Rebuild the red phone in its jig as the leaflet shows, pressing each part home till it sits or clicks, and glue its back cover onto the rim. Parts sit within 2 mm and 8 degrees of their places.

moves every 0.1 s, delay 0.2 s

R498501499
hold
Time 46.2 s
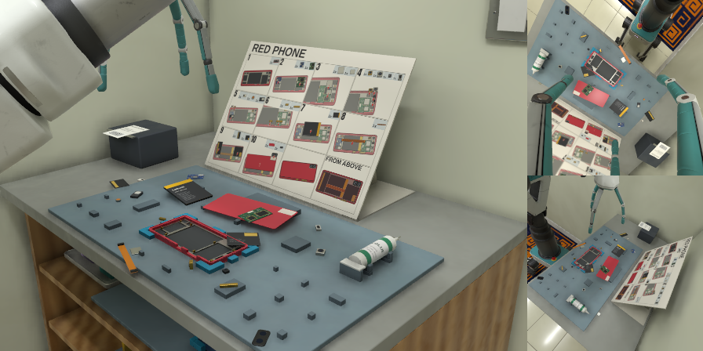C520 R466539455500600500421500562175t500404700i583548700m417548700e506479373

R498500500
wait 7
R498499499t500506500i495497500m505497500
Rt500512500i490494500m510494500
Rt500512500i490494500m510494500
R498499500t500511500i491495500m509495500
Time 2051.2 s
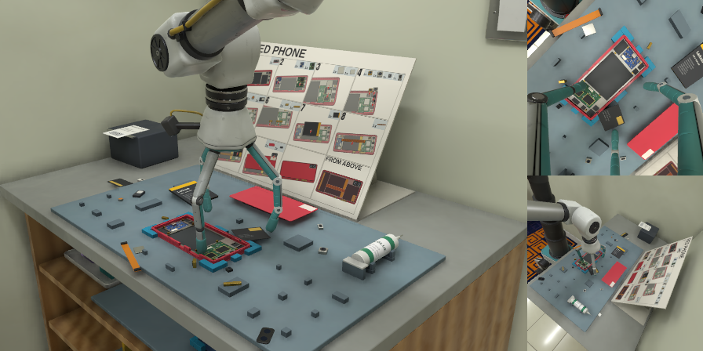C520 R488596446496599511547492588124t500431699i559534700m441534699e515485358

hold
hold
Rt500501501
hold
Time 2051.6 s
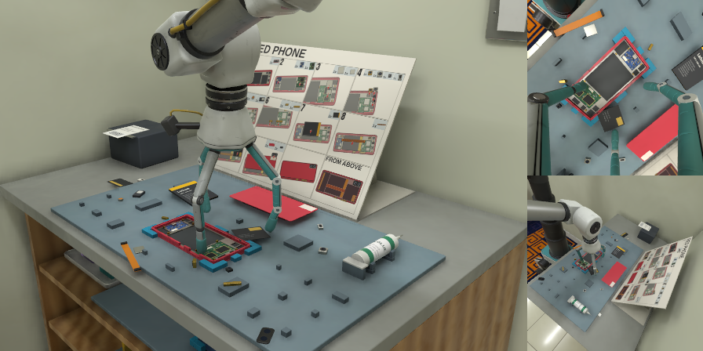C520 R487596446496599510546493588124t500431699i559534700m441534699e515484358

hold
hold
hold
hold
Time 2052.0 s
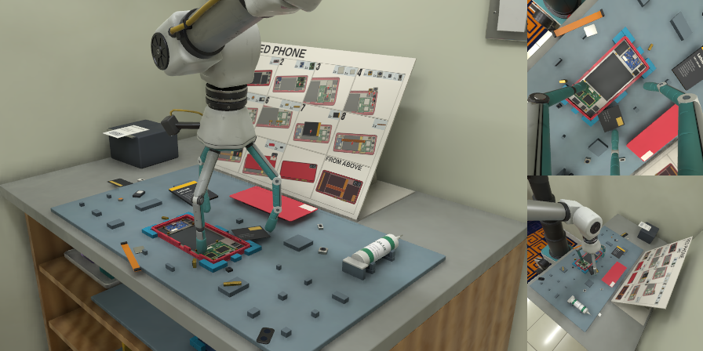C520 R487596446496599510546493588124t500431700i559534700m441534699e515484359

hold
hold
hold
hold
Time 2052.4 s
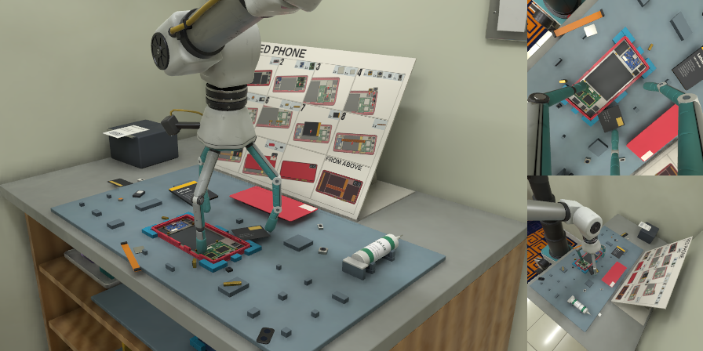C520 R487596446496599510546493588124t500431700i559534700m441534699e515484359

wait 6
R499503499t500502500
R500499498502503498500
R501494498502506498500
R501493498t500501500
Rt500499500
hold
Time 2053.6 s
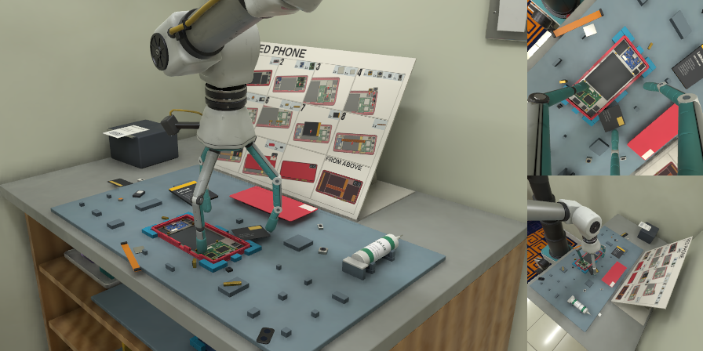C520 R488595446497599511548492587123t500433700i559534700m441534699e515484358

hold
R498505500
R498509500
R497510500500497501500
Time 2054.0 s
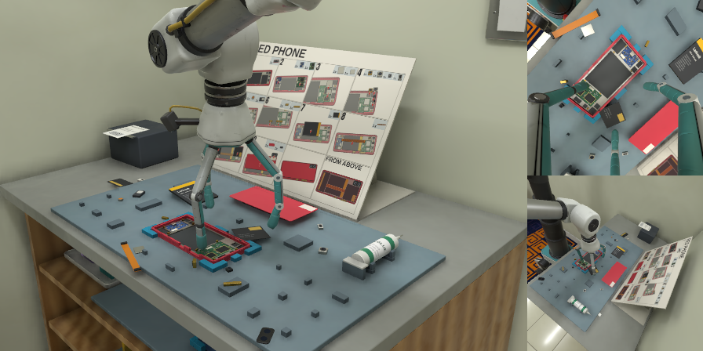C520 R488594445498599512551491586124t500432700i559534700m441534699e515484356

R496507501500495501500
R496506501500495500500
R497505500
hold
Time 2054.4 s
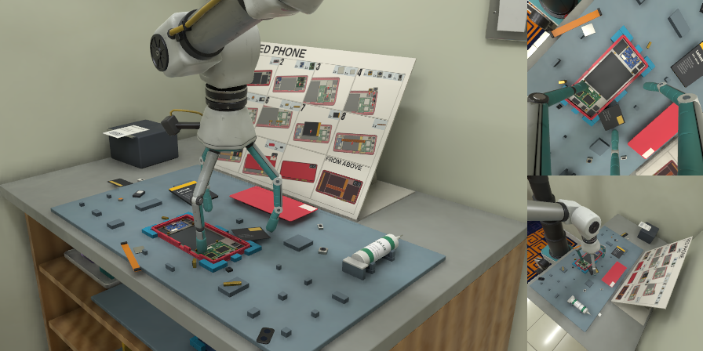C520 R488596446496599511548492588124t500432699i559534700m441534699e515485357

hold
hold
hold
hold
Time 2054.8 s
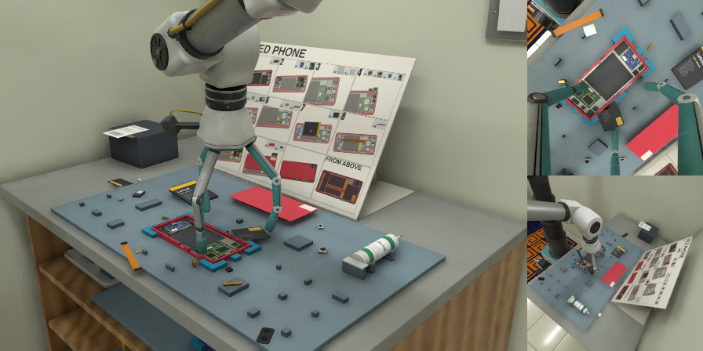C520 R487596446496599510546493588124t500432699i559534700m441534699e515485358

hold
Rt500499501
hold
hold
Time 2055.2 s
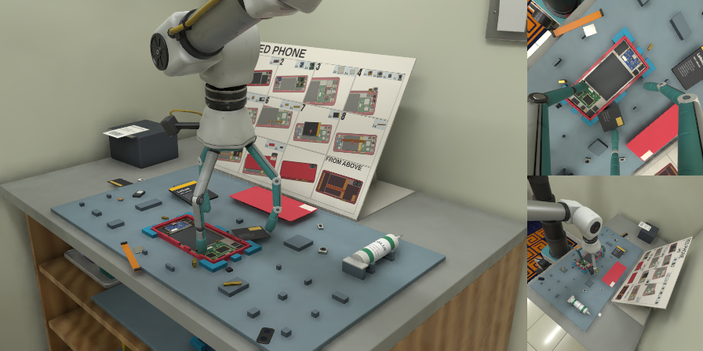C520 R487596446496599510546493588124t500432699i559534700m441534699e515485358

hold
hold
hold
hold
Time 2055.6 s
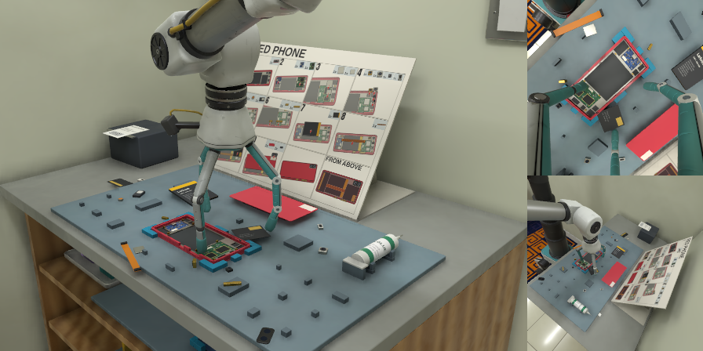C520 R487596446496599510546493588124t500432700i559534700m441534699e515485358

hold
Rt500499500
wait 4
R499504498
R500499497502503499500
R501494497502505498500
R501493497502505498500
hold
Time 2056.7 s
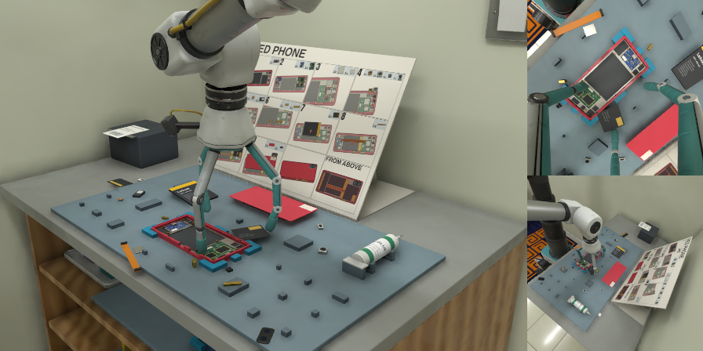C520 R488596446496599510547493588124t500432700i559534700m441534699e515485358

Rt500501500
R498501500
R498505500
R498509500500500501500
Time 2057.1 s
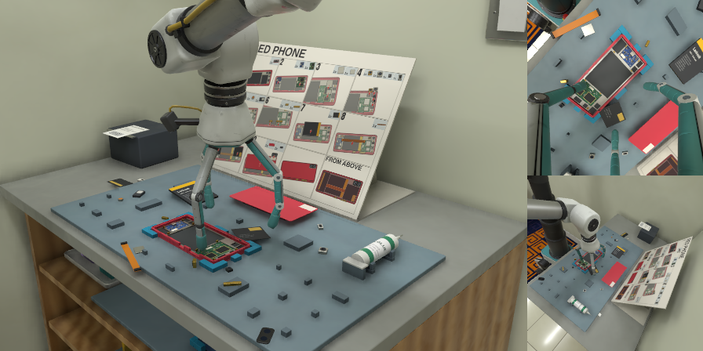C520 R488594445498599512550491586124t500431700i559534700m441534699e515484356

R497510500499497501500
R496507501499495501500
R496506501500495500500
hold
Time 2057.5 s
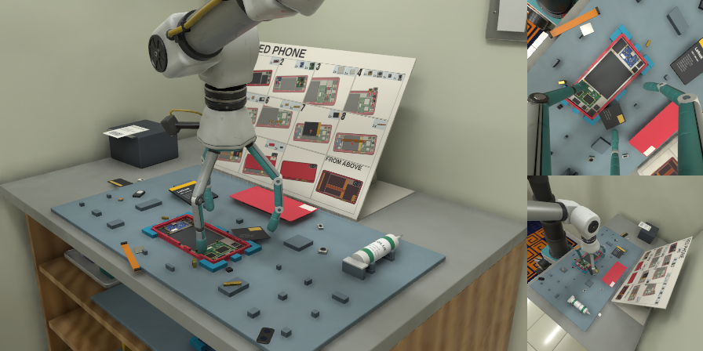C520 R488595446497599512550491586124t500432700i559534700m441534699e515485357

hold
hold
hold
hold
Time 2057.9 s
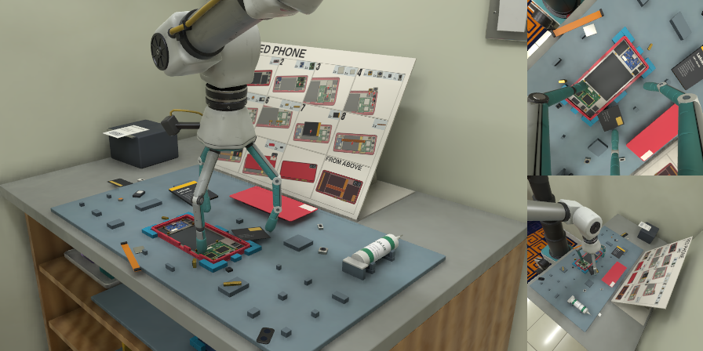C520 R487596446496599510546493588124t500432699i559534700m441534699e515485358

hold
hold
hold
hold
